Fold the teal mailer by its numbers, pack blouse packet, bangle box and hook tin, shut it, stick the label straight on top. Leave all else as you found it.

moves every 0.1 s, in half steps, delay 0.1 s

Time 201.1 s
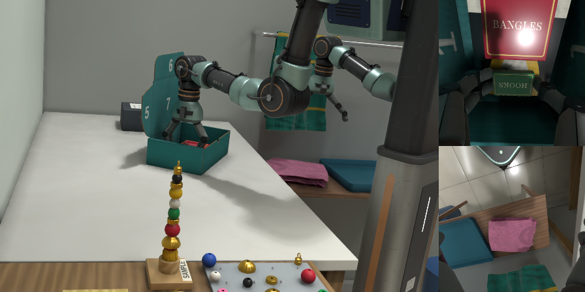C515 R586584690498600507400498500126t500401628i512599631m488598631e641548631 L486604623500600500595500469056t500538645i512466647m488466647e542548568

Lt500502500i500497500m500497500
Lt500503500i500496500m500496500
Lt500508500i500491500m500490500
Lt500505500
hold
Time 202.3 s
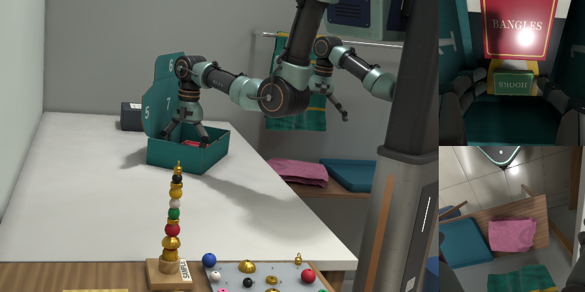C515 R586584690498600507400498500126t500401628i512599631m488598631e641548631 L486603623500600500595500469074t500546645i512455647m488455647e542548568

L501434498
L504416498
L511410496
L525430491
L535456487
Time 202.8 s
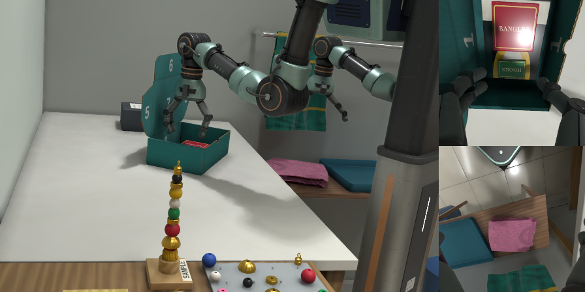C515 R586584690498600507400498500126t500401628i512599631m488598631e641548631 L487584623500600500595500469074t500546645i512455647m488455647e543548570

L527482491
L511494496
hold
hold
hold
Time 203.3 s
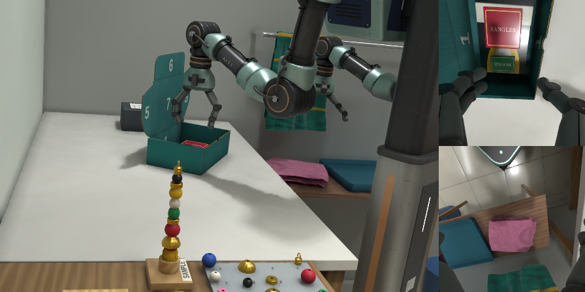C515 R587584690498600507400498500126t500401628i512599631m488598631e641548631 L491581621500600500595500469074t500546645i512455647m488455647e546548570

hold
Lt500501500i500498500m500498500
Lt500508502i500491501m500491501
Lt500519503i500482502m500482502
Lt500523501i500480501m500480501
Lt500519499i500481499m500481499
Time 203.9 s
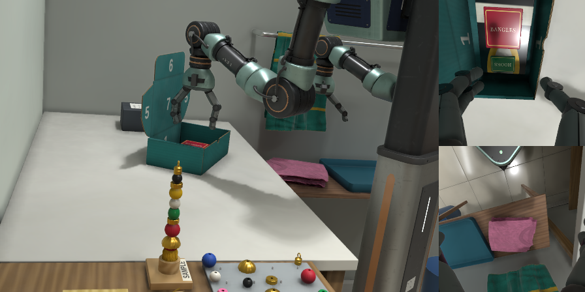C515 R586584690498600507400498500126t500401628i512599631m488598631e641548631 L491581621500600500595500469101t500560648i512442648m488442648e546548570

Lt500511497i500488498m500488498
Lt500505498
Li500497499
hold
Rt500501501i500499501m500500501
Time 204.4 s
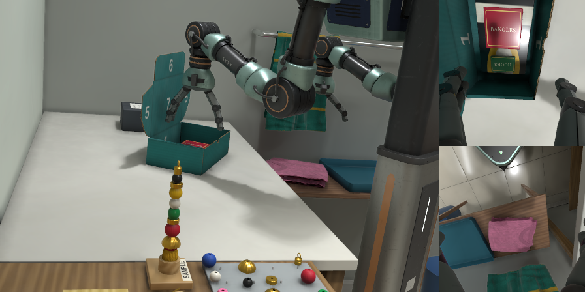C515 R587584690498600507400498500126t500401628i512599631m488598631e641548631 L491581621500600500595500469126t500575646i512427647m488427647e546548570

Rt500506506i500493506m500494505
Rt500515512i500484511m500484511
Rt500521515i500478513m500478513
Rt500518512i500481511m500481511
Rm500489506
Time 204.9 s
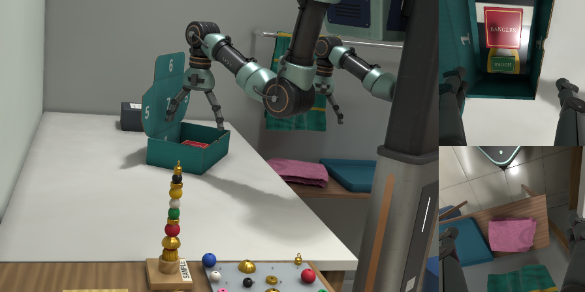C515 R586584690498600507400498500126t500417641i512582642m488582642e641548631 L491581621500600500595500469126t500575645i512426647m488426647e546548570

hold
hold
hold
R487480500493510509500t500508500i500491500m500491500 Lt500491500i500509500m500508500
R472458501487520520500t500512500i500488500m500488500 L501496498t500487500i500512500m500512500
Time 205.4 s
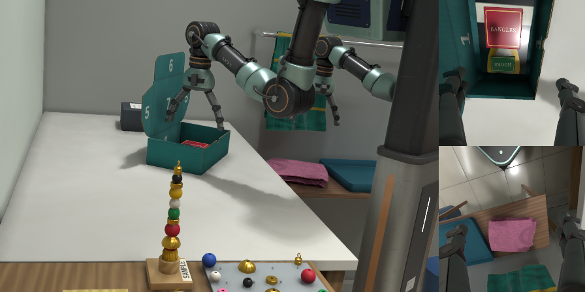C515 R585583690496600505400496503126t500427646i512571647m488572647e641548633 L491581621500600500595500469126t500573646i512429647m488429647e546548570

R456436504478532531500t500511500i500489500m500489500 Lt500489500i500511500m500511500
R446424504473538537500t500509499i500490499m500489499 Lt500491500i500511500m500511500
R441416504465542538500t500506500i500490500m500489500 Lt500493500i500511500m500511500
R438412502462542536500t500505500i500489500m500489500 Lt500494500i500511500m500511500
R438412502454540530500t500506500i500488500m500488500 Lt500494500i500511500m500511500
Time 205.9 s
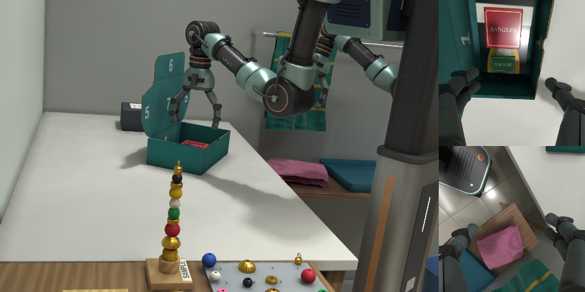C515 R572566691468594489410474535096t500441646i512555647m488554647e648547653 L491580622500600500595500469095t500558646i512446647m488446647e546548570

R435412502449538526500t500507499i500489497m500488496 Lt500494500i500511496m500511496
R436414503446534521500t500508499i500489492m500488491 Lt500493500i500511492m500511492
R439418503445530515500t500508500i500487485m500487485 Lt500492500i500513485m500513485
R448428502450526512500t500509497i500488487m500489488 Lt500491496i500512487m500512487
R459446501463520509500t500509493i500489492m500490493 Lt500491493i500510492m500510492
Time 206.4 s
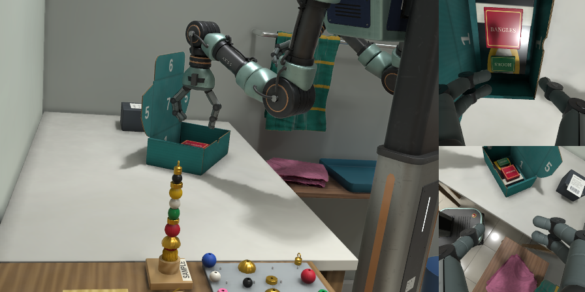C515 R555543691445575464432485572064t500452645i512534636m488533635e646541676 L491580622500600500595500469065t500548646i512466635m488466636e546548570

R478472498479510507500t500509490i500497497m500497498 Lt500491489i500503497m500503497
Rt500512487i500496499m500497499 Lt500488487i500503500m500503500
R502498497t500511491i500498500 Lt500489490i500502500m500502500
Rt500508495 Lt500492495
R501498498t500499504i500496499m500496499 Lt500500504i500504499m500504499
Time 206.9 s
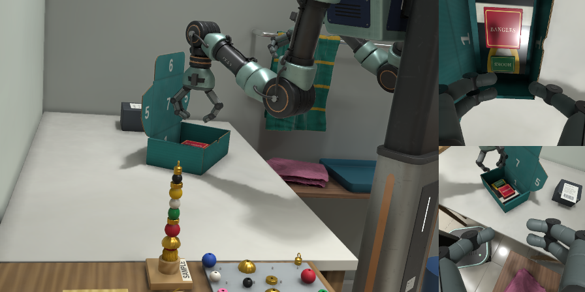C515 R551538691439568458437492577040t500470630i512527631m488527630e644540680 L491580621500600500595500469040t500530630i512473631m488473631e546548570

Rt500494503i500499500m500499500 Lt500506504i500501500m500501500
Rt500499498 Lt500501499
Rt500503496i500501500 Lt500498496
Ri500501500
Rt500503499 Lt500498499
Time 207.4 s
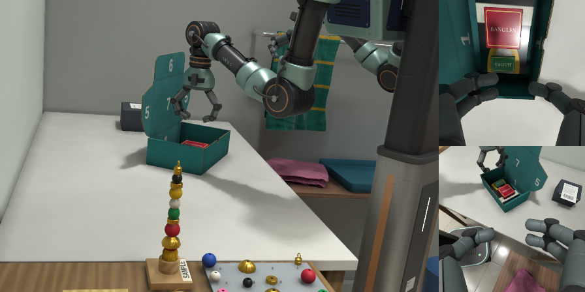C515 R551538691439568458437492577038t500470630i512525630m488526630e644540680 L491580621500600500595500469038t500530630i512475631m488475631e546548570

Rt500503500 L502498497t500497500
Rt500502500 L524500476
L550500453
L546500455
hold
L504500495
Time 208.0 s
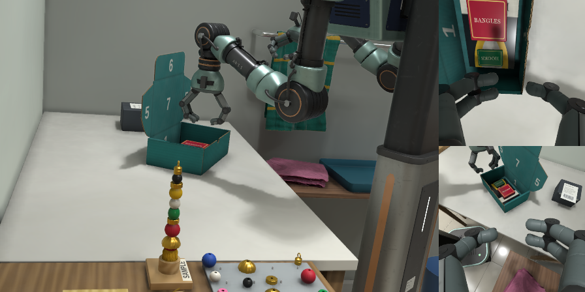C515 R551538691439568458437492577036t500473629i512526631m488526630e644540680 L498580615500600500595500469036t500527630i512475631m488475631e553549564

hold
hold
B501499506
B504498519
B507497534
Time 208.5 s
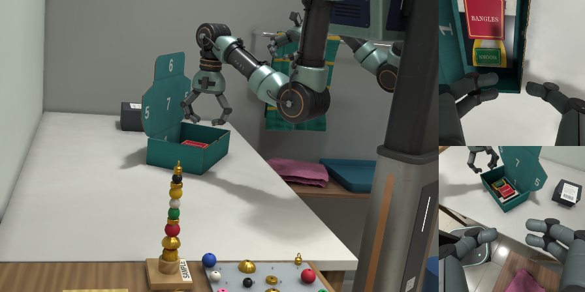C515 R550538691440568458437492577036t500473629i512526631m488526630e643540680 L498581614500600500595500470035t500527630i512475631m488475631e554549564

B509496549
B511494560
B513493568
B514493571
B514494574
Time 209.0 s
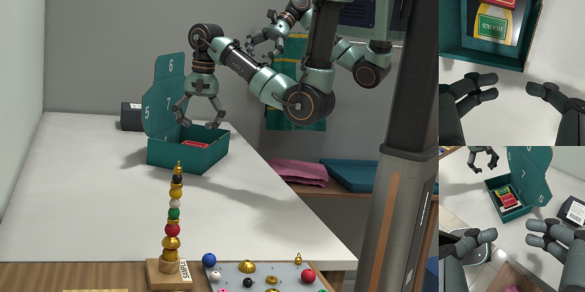C515 R530538685448568447424492564036t500473629i512526631m488526630e624540691 L493581600501600500599500488035t500527630i512475631m488475631e557549560

L502498496 B514494570
B512495562
B510495553
L502498499 B507497539
B505498524
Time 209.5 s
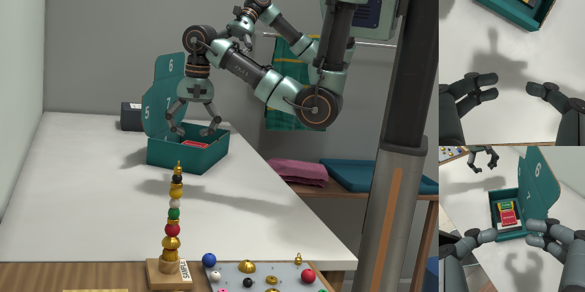C515 R506538671463568437411492544036t500473629i512526631m488526630e596540699 L491581579501600500599499512035t500527630i512475631m488475631e562549556

hold
hold
hold
hold
hold
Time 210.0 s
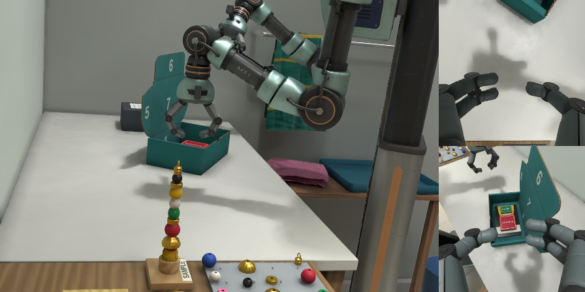C515 R503538667465568435409492540036t500473629i512526631m488526630e591540699 L491580575500600500599500516035t500527630i512475631m488475631e563549555

hold
R502498499 L485490511511504504500
L469478528522508510500
R504498500 L456462543534514515500
R503498501500502500500 L451448551543518517500
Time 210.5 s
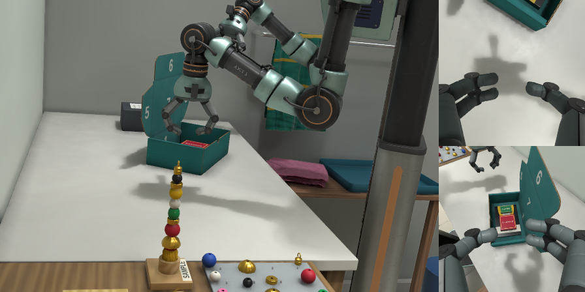C515 R503538668465568435409492540036t500473629i512526631m488526630e591540700 L488579578497600508599502513035t500527630i512475631m488475631e561549553

R503498501 L457434555548520513500
R503498501 L468426555548520509500
R504500500 L481418550546520505500
R505500502 L494410545545522501500
R505498502500502500500 L509406533543524498500
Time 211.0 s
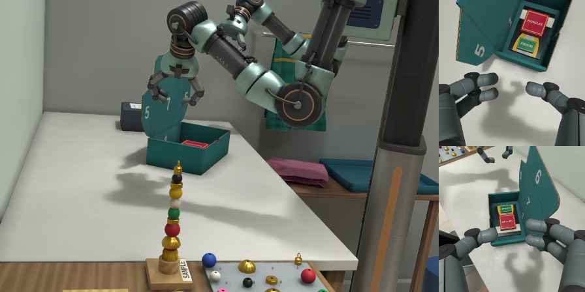C515 R503538668465568435409492541036t500473629i512526631m488526630e592539701 L477561594492588547599510498035t500527630i512475631m488475631e547547540

R503498503 L517404527541524494500
L521422517532520492500
R503498501 L519442509522516494500
L513468505512510497500
L507486501
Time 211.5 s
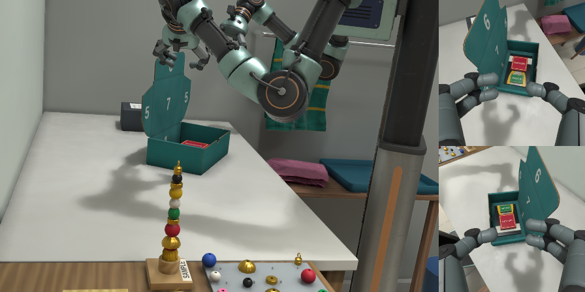C515 R503538669464568436410492542036t500473629i512526631m488526630e593539702 L481540600506570571598509483035t500527630i512475631m488475631e537541528

hold
hold
L502500499
hold
hold
R504498498
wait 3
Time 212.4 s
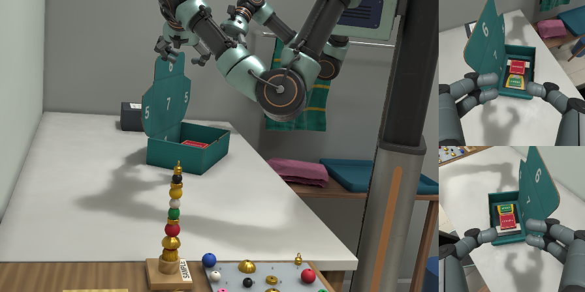C515 R503538669464568436410492542036t500473629i512526631m488526630e593539702 L481538601508568573598508481035t500527630i512475631m488475631e536541527

R478496490499498498500 L487496519501502497500
R451492481498494496500 L472492544500506496500
R422488470497492493500 L453488570500510491500
R404486465495490489500 L442486584499512489500
R397484459495488489500 L441484591499512489500
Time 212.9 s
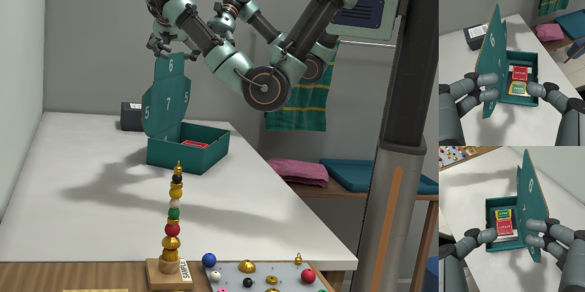C515 R491537664470567433408497538036t500473629i512526631m488526630e578541691 L474537612515567572597503476035t500527630i512475631m488475631e530541543

R406490460496488491500 L447488586498510490500
R439510462497492495500 L472510564497508495500
R473532471 L494532540499504498500
R494544483 L506544517
R502538495 L505538502
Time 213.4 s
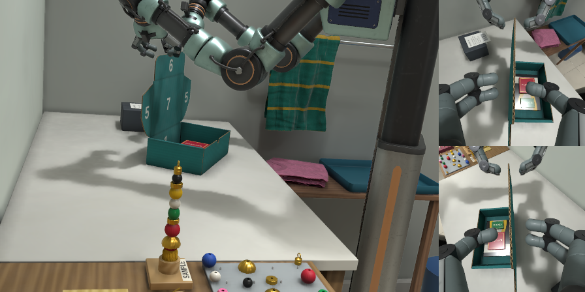C515 R474540655480567428405504531036t500473629i512526631m488526630e555535676 L465540629526567570595496468035t500527630i512475631m488475631e519534566

R504524500 L504524498
R501508502 L499508498
hold
R502498499 L502498499
Rt500504500i500496500m500496500 Lt500496500i500504500m500504500
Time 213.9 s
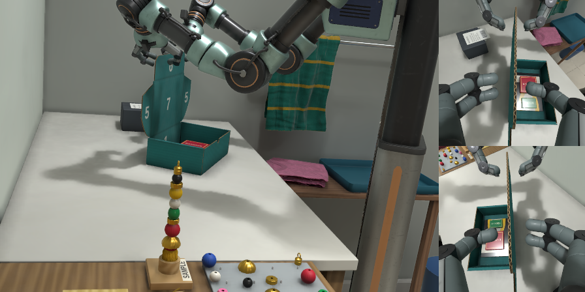C515 R474545655479567429405503531036t500473629i512526631m488526630e557536675 L465545629525567570595497469035t500527630i512475631m488475631e521535566

Rt500505500i500495500m500495500 Li500505500m500505500
Ri500495500 Lt500496500i500505500m500505500
Rt500503500i500495500m500495500 Lt500497500i500505500m500505500
Rt500502500i500495500m500495500 Lt500497500i500505500m500505500
Rt500503500i500495500m500495500 Lt500497500i500505500m500505500
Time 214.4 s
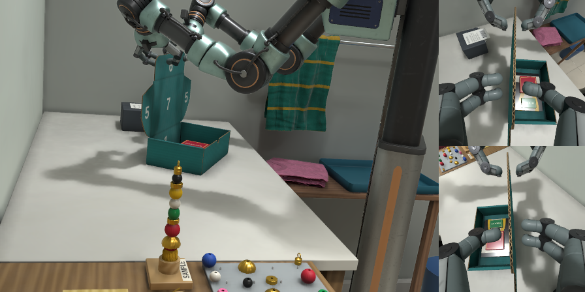C515 R474545655479567429405503531024t500478630i512519630m488520630e557536675 L465544629525567570595497469024t500522630i512481631m488481631e521535566

Rt500503500i500495500m500495500 Lt500497500i500505500m500505500
Rt500504500i500495500m500495500 Lt500496500i500505500m500505500
Rt500504500i500495500m500495500 Lt500496500i500505500m500505500
Rt500504500i500495500m500495500 Lt500496500i500505500m500505500
Rt500504500i500495500m500495500 Lt500496500i500505500m500505500
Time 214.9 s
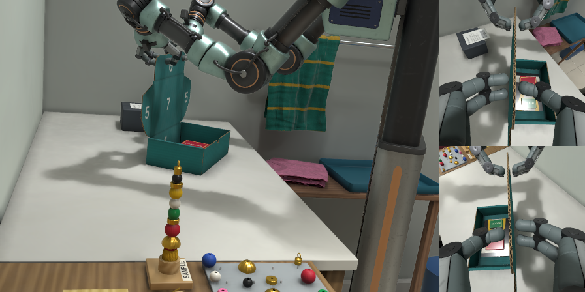C515 R474544655479567429405503531011t500483630i512511631m488511630e557536675 L465544629525567570595497469011t500516630i512489631m488489631e521535566

Rt500504500i500495500m500495500 Lt500495499i500505500m500505500
Rt500505499i500495500m500495500 Lt500495499i500505500m500505500
Rt500505499i500496500m500495500 Lt500495500i500504500m500504500
Rt500505500i500497500m500500501 Lt500500499i500501500m500501500
Rt500501499i500498499m500498499 Lt500496496i500503497m500504497
